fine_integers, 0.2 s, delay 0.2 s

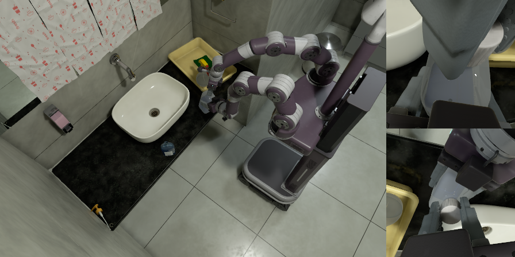R 508 164 197, 15 13 -98, -41 91 6, 28. L 525 175 104, 86 -18 -47, -28 -95 -16, 60. Camera -66 916 1442, 35 -35 -87, -78 -63 -6
50813,16384,19703,-6127,29038,1416,2843,52486,17453,10416,26352,-5143,16077,6047

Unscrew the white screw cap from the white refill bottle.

50815,16348,19751,-6152,29133,1277,4043,52489,17511,10501,26352,-5133,16109,5153
